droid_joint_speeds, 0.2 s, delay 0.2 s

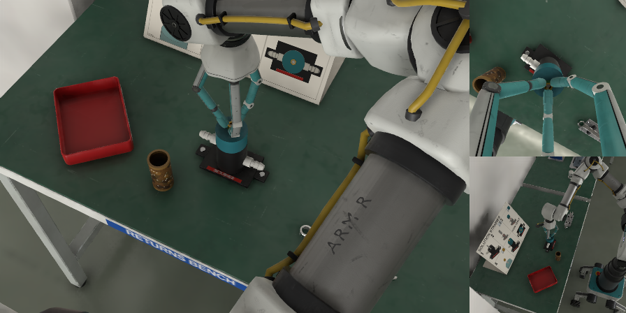R joints 128 17 -121 110 115 -63 162, 531 6 123, 0 0 -100, 12 -99 0, 8, tips 0 -10 199, 10 6 199, -9 6 199. Torso joints 288. Base. Camera 39 -253 845, 50 26 -83, 45 -89 0

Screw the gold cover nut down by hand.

[-0.04, 0.03, 0.05, 0.01, -0.05, -0.04, -0.77, 0.95, 0.000, -0.034, 0.010, 0.038, 0.023, 0.013, -0.038, 0.025, 0.013, -0.004, 0.000, 0.000, 0.00]
